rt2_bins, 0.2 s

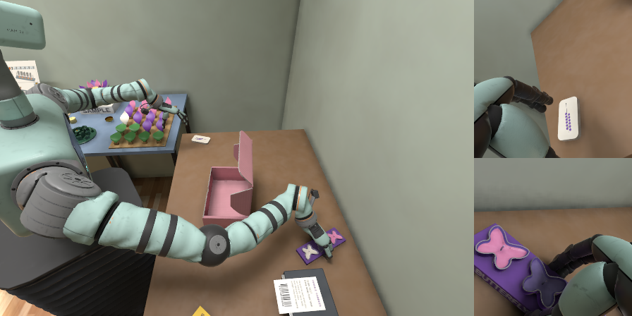R 588 -506 14, 21 -3 -98, -10 -100 1, 48, tips 12 12 105, 18 72 106, 4 73 105. L 440 227 137, 0 -1 -100, -94 34 0, 81, tips 13 11 103, 18 -89 104, 4 -90 105. Base. Camera 176 -637 725, 42 60 -68, 81 -58 -1

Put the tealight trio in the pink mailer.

0 128 128 128 128 128 128 151 128 130 128 128 128 128 128 128 128 128 128 128 128 128 128 1 128 128 128 128 128 128 128 128 128 128 128 128
